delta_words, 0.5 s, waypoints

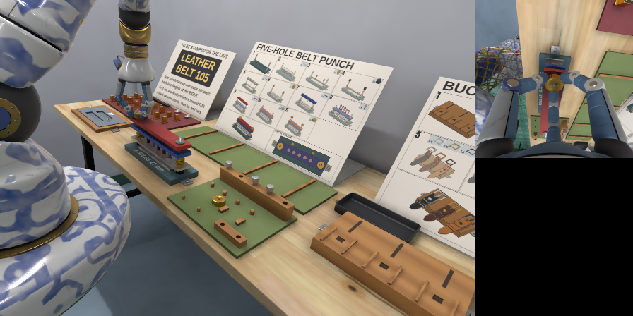R -245 276 788, 0 100 0, 94 0 35, 22, tips 0 -18 146, 16 10 146, -18 9 146. Base. Camera 386, 4 44 90, 99 -10 0

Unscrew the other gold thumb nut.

R up 1 ccw 68 close 15t500524486i470482478m531483478 B500500500
